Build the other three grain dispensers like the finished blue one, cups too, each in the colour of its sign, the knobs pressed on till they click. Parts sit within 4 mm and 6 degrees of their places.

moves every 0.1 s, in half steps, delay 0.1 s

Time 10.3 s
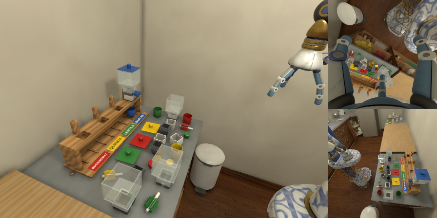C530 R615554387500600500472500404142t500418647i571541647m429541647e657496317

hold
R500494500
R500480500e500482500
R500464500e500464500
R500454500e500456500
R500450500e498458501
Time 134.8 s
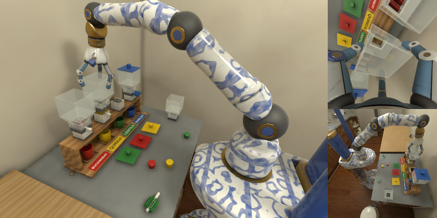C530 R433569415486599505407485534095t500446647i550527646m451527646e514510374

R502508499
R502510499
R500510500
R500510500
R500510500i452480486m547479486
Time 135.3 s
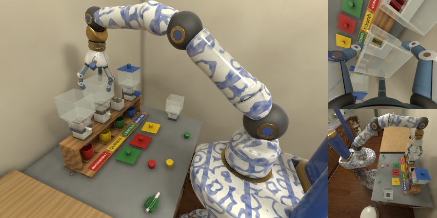C530 R433572415486599505407485534095t500446647i550527646m451527646e514510374

R500508500
R500508500
R500508500
R502510499
R502510499
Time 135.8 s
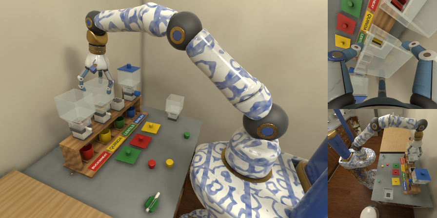C530 R433575415486599505407485534095t500446647i550528646m451527646e513510374

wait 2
Rt500514499i474489497m526489497
R500500500t500499500i500500501m500500501
Ri501500500m499500500
Rt500499500i501500500m499500500
Rt500498500i501501500m500501500
R500498500t500497500i501501500m499501500
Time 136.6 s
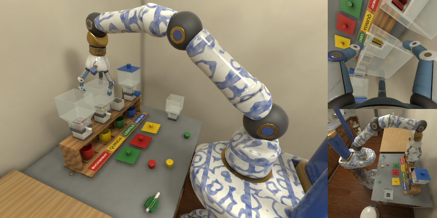C530 R433576415486599505407485534101t500444647i552529646m448528647e513510374

R500490500t500493500i505503500m496504500
R501476502i504503500m496504500
R504458499i502502500m498502500
R508446497t500506500i497499500m503499500
R517448487t500512500i491496500m508496500
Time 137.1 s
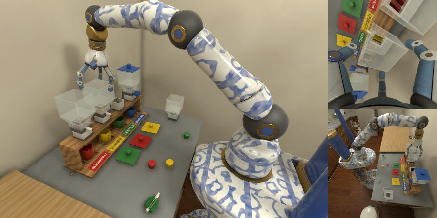C530 R433570414486599505407485534111t500437647i556532647m445531647e514510374

R529458475499500498500t500512500i489494500m510495500
R549478455i489494500m510494500
R564500438499502498500i490494500m510494500e560430446
R570520431498504497500t500502500i490494500m510494500
R567534430498506494500t500504500i490494500m510494500
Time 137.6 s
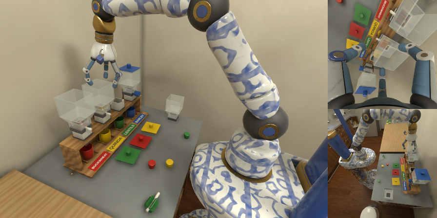C530 R445564403487599505408486535081t500450647i541524647m459524647e525497365

R563542434498506494500t500508500i490494500m511494500
R560548434496504495500t500512500i490494500m510494500
R560552434496504495500t500512500i496497500m505497500
R555556434498506494500t500511500i496498500m504498500
R553560434498506494500t500507498i489494497m511494497
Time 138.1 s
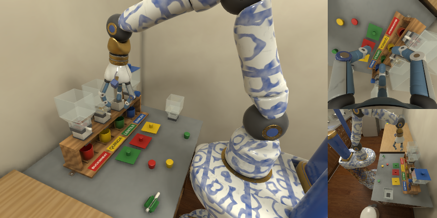C530 R463577384491599503409490540052t500465647i529516647m471516647e539486356

R551562435496506495500t500502500i498499500m502499500
R550562436496504495500t500507499i494496498m507496498
R548564438498504494500t500500501i503502501m496502501
R545566437498506494500i503502501
R544566436496506495500
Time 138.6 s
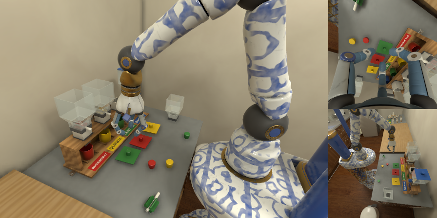C530 R477595366495600502411495545039t500471646i524514646m477513646e544484351

R544566436498504497500
R545568437498504497500
R544570439498506497500
R542570440498504497500
R542570440498502497500
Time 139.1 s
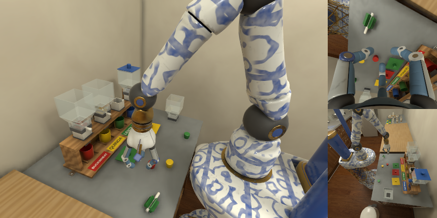C530 R489614348499600501413499550045t500469647i526515646m474515646e539486345

R539570442499502498500
R533566452
R526558465
R516542478
R507526490
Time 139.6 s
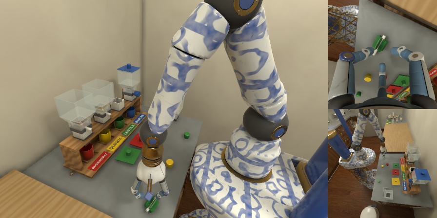C530 R498632335500600500414500551045t500469647i526515647m474515646e529493337

R503512498
R500502500
hold
hold
R500510500
R497520500
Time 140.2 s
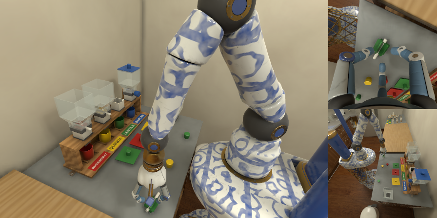C530 R498635334500600500414500551045t500469647i526515647m474515646e526495337

R497528500
R500530500t500503500i498499500m502499500
R500524500t500509500i493496500m507496500
R500514500t500512500i490494500m510494500
R500506500t500503499i496498499m504498499
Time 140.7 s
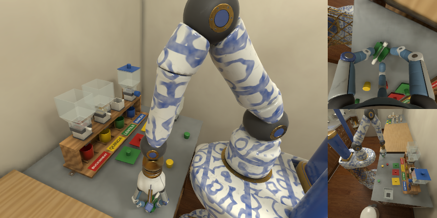C530 R498642334500600500414500551039t500473647i524514647m476514647e520500336

Rt500513494i484491492m516491492
Rt500523487i473484481m527484481
Rt500528483i468481474m532481474
Ri476483479m524482479
R500498500t500527484i479483482m521483482
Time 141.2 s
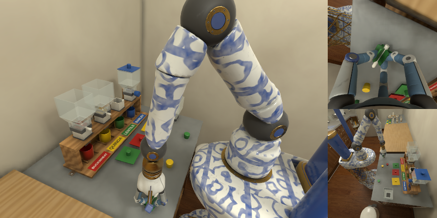C530 R498642334500600500414500551010t500482644i506509640m494509640e519501336

R500490500
R498480501
R493468510500502500500
R483456521500506500500
R471452538497516500500
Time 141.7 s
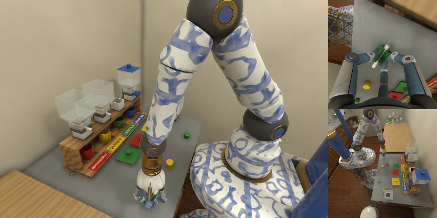C530 R497638335499600500414500551010t500483644i506509640m494509640e522498337

R460454553497526500500
R455456563497530500500
R453456564497534500500
R455456565497536500500
R456456567497534500500
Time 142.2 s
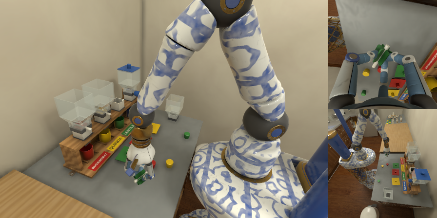C530 R486625349499600497429502570010t500483644i506509640m494509640e528492346

R456458567497534500500
R457458566498534501500
R460460563497532500500
R464464558497528500500
R466468551500522500500
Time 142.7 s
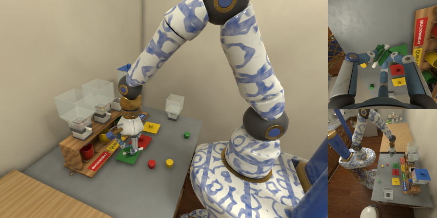C530 R475613368498600494455504589010t500483644i506509640m494509640e529492352

R470472543500514500500
R479480531
R487488520500502500500
R495494509
hold
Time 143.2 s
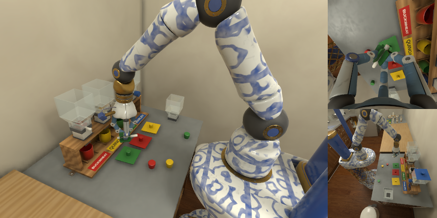C530 R468607378498600493466506594010t500483644i506509640m494509640e527493355

hold
hold
B500496500
B500486500
B501473500
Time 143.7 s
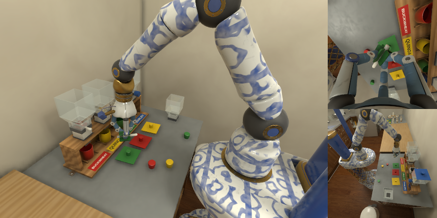C530 R468607379498600494466505594010t500483644i506509640m494509640e527493356

B501462500
B501459500
B500463500
B500472500
B500486500
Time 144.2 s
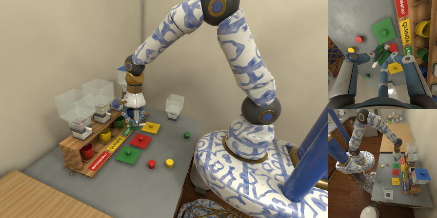C530 R474607399498600493466505594010t500483644i506509640m494509640e533493374

hold
hold
hold
hold
hold
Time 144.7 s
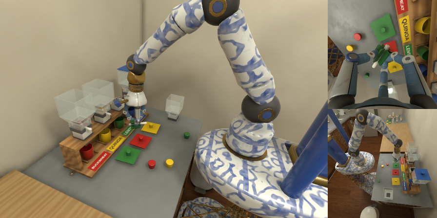C530 R475607400498600494466505594010t500483644i506509640m494509640e534493377

hold
hold
R500484503
R496468508500504500500
R488454524499512498500
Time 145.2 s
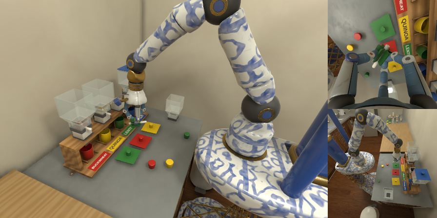C530 R475604400498600494467505594010t500483644i506509640m494509640e535493377

R479446541497520500500
R474452561497526500500
R469462574496532498500
R463474579496536498500
R458482580496538498500
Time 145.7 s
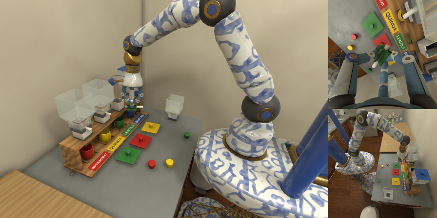C530 R468592416497600491490509599010t500483644i506509640m494509640e533494381

R454492578496536498500
R449502575496536498500
R447510569497534500500
R445514560497530500500
R448516548497524500500
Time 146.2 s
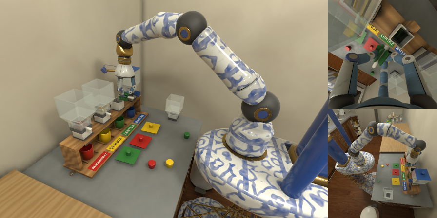C530 R454592436497599488524512596010t500483644i506509640m494509640e521510394

R454518538498516501500
R465516527501508502500
R478510517
R489504509
hold
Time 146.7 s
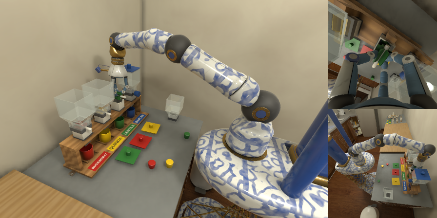C530 R445596444496599488534513593010t500483644i506509640m494509640e514528404

hold
hold
hold
R500500500
R499504498498502501500
R499510498
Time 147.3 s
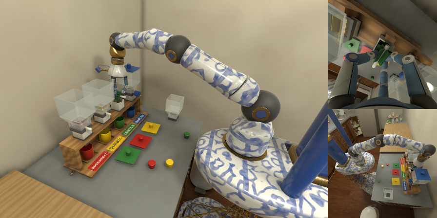C530 R445596445495599488534513593010t500483644i506509640m494509640e513528405

R500510500497502500500
R500510500
R501510502
R502510499
R502510499
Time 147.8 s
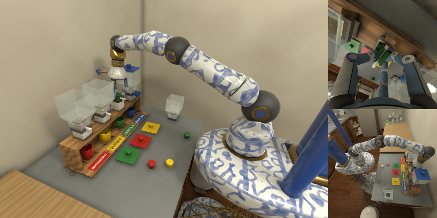C530 R445599444495599486535515592010t500483644i506509640m494509640e513529405

R500508500
R500508500
R500510500
R500510500
R500510500
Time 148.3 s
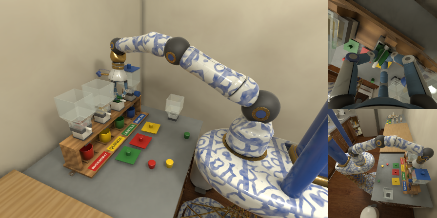C530 R445602444495599486535515592010t500483644i506509640m494509640e513530405

R500510500
R500510500
R501508502
R500500500
hold
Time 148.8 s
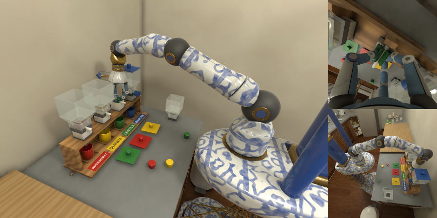C530 R445604444495599486535515592010t500483644i506509640m495509640e513530405

R500500500
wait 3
R500498500t500525485i479484482m521484482
Rt500519490i485488489m514488489
R501496502t500503498i502498500m498498500
R501494502t500490502i516506505m484506505
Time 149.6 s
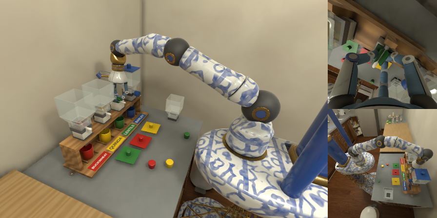C530 R445603444495599486535515592011t500483644i506510641m494510641e513531405

R500494500t500487503i519507506m481507506
R500494500t500487503i520507506m480507506
R500486500t500495501i512502502m489502502
R503478500i509501502m491501502
R508460501500498500500i502499500m497499500
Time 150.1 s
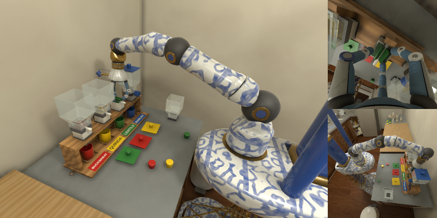C530 R445601444495599486535515592046t500469647i527516647m474516647e513530405

R517442502501496502500t500501500i498499500m501499500
R541440501502488503500
R564446498502478503500m502499500
R573456497504470505500
R572470498506466505500
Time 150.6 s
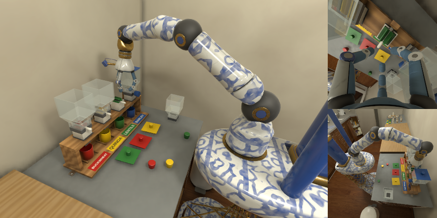C530 R455586445494599488523513596044t500470647i526515647m474515647e520515401

R570480499506464505500
R568484500506464505500
R569490505507464502500
R569492505507464502500
R569496507507464502500
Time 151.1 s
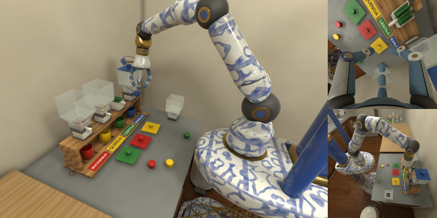C530 R475582445492599492488507599044t500470647i526515647m474514647e534498396

R571500511508464504500
R568504513508464504500
R566508517507462502500t500498500i502501500m498502500
R564512521507462502500t500496500i503502500m496503500
R562516525507464502500t500498500i501501500m499501500
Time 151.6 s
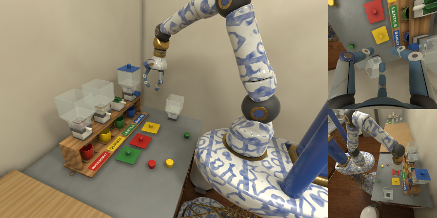C530 R494583448490599496454499589046t500469647i527515647m473515647e548489394

R559518530508464501500t500494500i505503500m495503500
R554522534508464501500t500498500i502501500m498501500
R549526538508464501500t500493500i506504500m494503500
R547530542508464501500t500499500i502501500m499501500
R544532544508464501500t500494500i506504500m495503500
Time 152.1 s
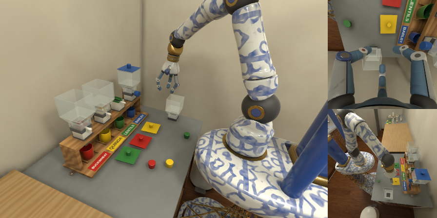C530 R509589458488599500426491567059t500462647i532518647m468519647e554487397

R539532548508464501500t500499500i502501500m498501500
R538534552510466500500t500493500i506504500m494504500
R534538554510468500500t500498500i501501500m498501500
R532538554506476501500t500494500i505503500m494503500
R525536549504486502500t500490500i509505500m491505500
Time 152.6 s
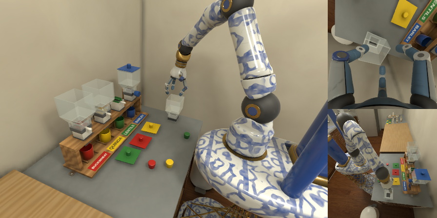C530 R520599472487599503409487539070t500457647i537521647m463521647e556491407

R517528538503492500500t500485500i513508500m487508500
R510518523t500483499i515509499m485509499
R505508509i512507499m489507499
R501502502t500493500
hold
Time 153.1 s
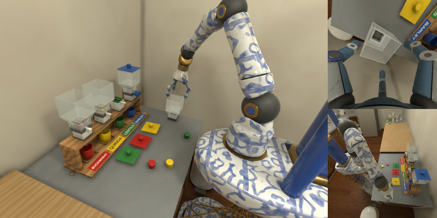C530 R523605479486599504407486534110t500437646i555532647m446532647e556495415

Ri501500500
Rm499500500
R500504500
R498514501
R498528501
R500538500
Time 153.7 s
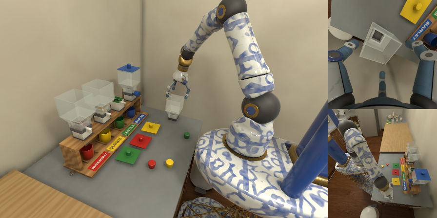C530 R523607479486599504407486534114t500435647i556532646m444532646e555496416

R500544500
R500542500
R500534500t500506500i495497500m505497500
R500522500503500500500t500511500i490495500m510494500
R500514500t500511500i489494500m511494500
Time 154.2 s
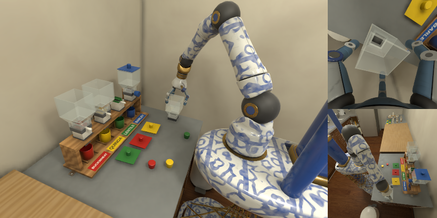C530 R523617479486599504407486534112t500436647i555532646m445532646e553500420

Rt500507500i499500500m501500500
Rt500497500i494497500m506497500
Rt500511500i475487498m524487498
Rt500525497i459477491m540478491
Rt500532494i454475486m546476486
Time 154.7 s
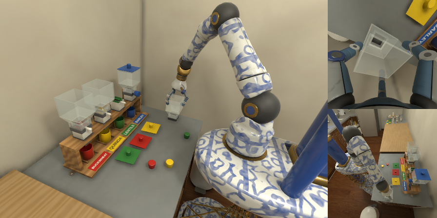C530 R523619479486599505407485534097t500444647i550527646m450527646e553501421

Ri455477486
hold
R499496498
R499484498
R500468500
R499452498
R489432496
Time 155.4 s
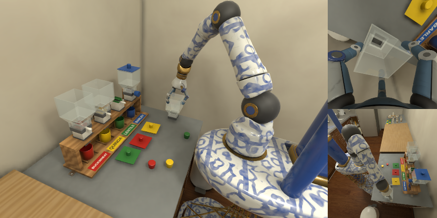C530 R523616479486599505407486534095t500446647i550526646m450526646e554499419

R479414489
R467406477
R457408467t500530495i455478486m546478486
R451410462
R448414459
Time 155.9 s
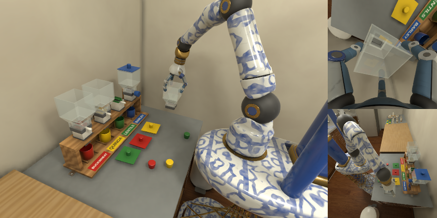C530 R516593474486599505407485534095t500446647i550527646m451526646e556491408

R446418456
R443420453
R441420452
R437424455
R433426456
